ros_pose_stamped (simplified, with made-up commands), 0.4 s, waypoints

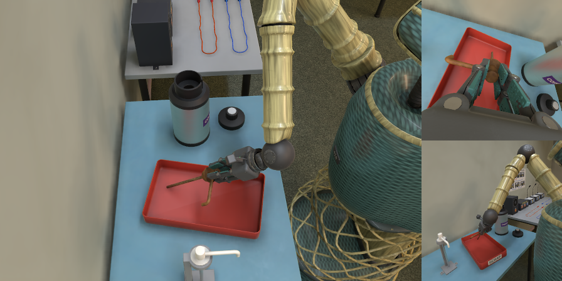R 584 62 184, 67 -22 -71, -20 -97 11, 21. Camera 631 687 1198, -2 -59 -81, -100 4 0
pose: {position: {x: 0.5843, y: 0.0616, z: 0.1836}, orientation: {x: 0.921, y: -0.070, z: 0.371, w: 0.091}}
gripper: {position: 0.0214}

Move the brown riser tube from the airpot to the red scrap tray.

pose: {position: {x: 0.5443, y: 0.0629, z: 0.1136}, orientation: {x: 0.922, y: -0.071, z: 0.370, w: 0.091}}
gripper: {position: 0.0003}
